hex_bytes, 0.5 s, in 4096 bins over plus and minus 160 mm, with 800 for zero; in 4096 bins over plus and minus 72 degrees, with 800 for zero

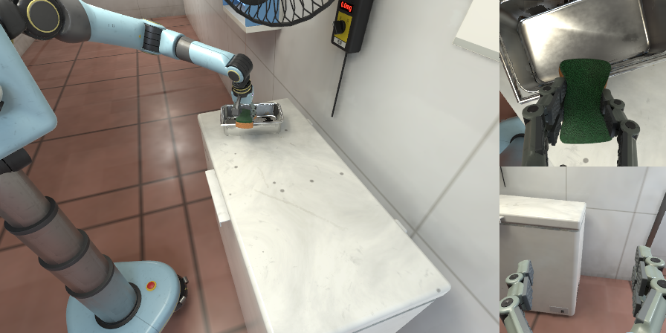R -375 570 -59, 92 7 38, 39 -11 -91, 104. L -24 555 875, 6 95 32, 96 3 -27, 39. Camera 1514, -1 69 73, 100 2 0

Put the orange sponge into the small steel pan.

800800800800800800000B13906B388B781F62AA5F
